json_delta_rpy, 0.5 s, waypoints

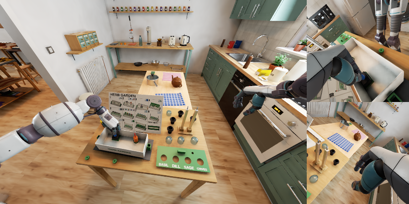R 596 -405 343, 0 0 -100, 98 18 0, 35, tips 21 30 153, 34 85 155, 9 86 154. L 529 330 87, 0 0 -100, 31 95 0, 0, tips 20 -49 153, 26 -62 154, 9 -54 86. Base. Camera 159 9 715, 76 9 -65, 12 -99 0

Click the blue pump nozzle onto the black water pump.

{"right": {"position": {"x": 1.4, "y": 0.9, "z": -0.5}, "grip": 0.30, "thumb": {"thumb_x": 0.1, "thumb_y": -0.2, "thumb_z": 0.0}, "index": {"index_x": 0.0, "index_y": -0.1, "index_z": 0.0}}, "left": {"position": {"x": 0.8, "y": 0.4, "z": -8.3}, "rotation": {"roll": 0.0, "pitch": 0.2, "yaw": -0.1}, "thumb": {"thumb_x": 1.6, "thumb_y": -6.8, "thumb_z": -1.8}, "index": {"index_x": 0.7, "index_y": 7.3, "index_z": -2.7}, "middle": {"middle_x": 0.0, "middle_y": 0.0, "middle_z": 2.6}}}
